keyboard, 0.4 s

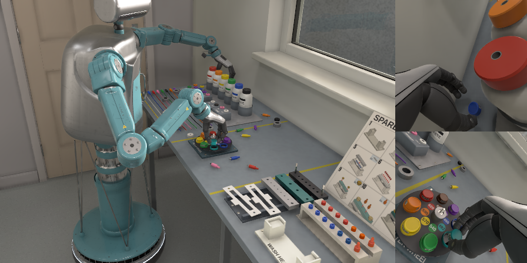R 70 663 1250, 0 100 0, 90 0 43, 18, tips 16 30 124, 24 63 125, 6 63 125. L 164 679 2040, 0 100 0, -94 0 34, 44, tips 15 -17 124, 24 -76 125, 7 -77 125. Base. Camera 725, 1 45 89, 100 -1 0

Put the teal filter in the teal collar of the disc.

R> f16 x15
